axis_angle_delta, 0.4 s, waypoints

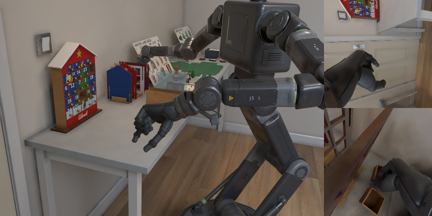R 333 -742 30, -3 18 -98, 79 -59 -14, 0, tips 15 41 124, 17 54 125, 6 43 72, -10 40 64, -21 39 58. L 517 374 201, 66 24 -71, -34 94 0, 28, tips 15 -17 124, 15 -76 125, 6 -44 74, -10 -40 66, -22 -39 59. Base. Camera 672 1113 587, -25 -90 -35, -96 26 3

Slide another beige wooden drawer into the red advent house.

right position: 0.0 -0.1 6.2; thumb: 0.2 1.4 -0.5; index: 0.2 -1.3 -0.6; middle: 0.0 0.0 -0.5; ring: 0.0 0.0 -0.5; little: 0.1 0.1 -0.3
left position: 0.0 0.0 0.0; rotation: -0.71 0.71 0.00 0.1; gripper: 2.8; thumb: 0.0 0.1 0.0; index: 0.0 0.0 0.0; middle: 0.0 0.0 0.0; ring: 0.0 0.0 0.0; little: 0.0 0.0 0.0
base: 0.0 0.0 0.0
